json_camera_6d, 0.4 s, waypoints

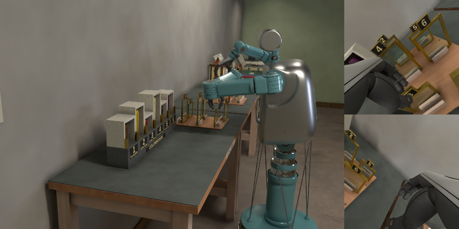R 340 -257 2439, -1 97 25, -94 -9 33, 56, tips 14 11 124, 21 82 126, 4 82 126. L 267 -46 2192, -1 97 25, 96 8 -27, 21, tips 14 -29 125, 21 -64 125, 4 -64 125. Base. Camera 612, 1 -97 -25
{"right": {"position": [0.340, -0.257, 2.439], "rotation": [-0.341, 0.229, -0.912, -0.940, -0.092, 0.328], "gripper": 0.056, "thumb": [0.014, 0.011, 0.124], "index": [0.021, 0.082, 0.126], "middle": [0.004, 0.082, 0.126]}, "left": {"position": [0.267, -0.046, 2.192], "rotation": [0.280, -0.236, 0.931, 0.960, 0.081, -0.268], "gripper": 0.021, "thumb": [0.014, -0.029, 0.125], "index": [0.021, -0.064, 0.125], "middle": [0.004, -0.064, 0.125]}, "base": [0.000, 0.000, 0.000]}

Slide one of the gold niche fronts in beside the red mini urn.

{"right": {"position": [0.340, -0.257, 2.439], "rotation": [-0.347, 0.229, -0.909, -0.938, -0.097, 0.333], "gripper": 0.057, "thumb": [0.015, 0.011, 0.124], "index": [0.022, 0.082, 0.126], "middle": [0.004, 0.083, 0.126]}, "left": {"position": [0.267, -0.029, 2.197], "rotation": [0.273, -0.237, 0.932, 0.962, 0.079, -0.261], "gripper": 0.021, "thumb": [0.015, -0.029, 0.124], "index": [0.021, -0.064, 0.125], "middle": [0.004, -0.064, 0.125]}, "base": [0.000, 0.000, 0.000]}
